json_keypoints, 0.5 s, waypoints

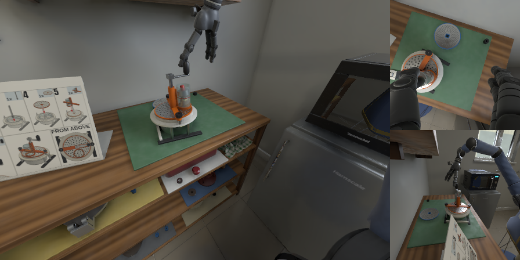R 777 -159 287, 29 21 -94, 57 -82 -1, 152, tips 0 -91 177, 15 91 178, -15 90 178. Base. Camera 140 -21 388, 78 -15 -61, -20 -98 0
{"arm": {"points": [742.3, -183.5, 399.1, 727.4, -88.1, 287.3, 825.9, -229.4, 286.3], "thumb": [0.0, -91.5, 177.2], "index": [15.2, 90.6, 177.8], "middle": [-15.2, 90.1, 178.1]}, "base": [0.0, 0.0, 0.000]}

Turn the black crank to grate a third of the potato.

{"arm": {"points": [642.8, -185.0, 400.0, 627.7, -90.5, 287.4, 726.6, -231.5, 287.6], "thumb": [0.0, -90.4, 176.9], "middle": [-15.2, 90.5, 178.0]}}
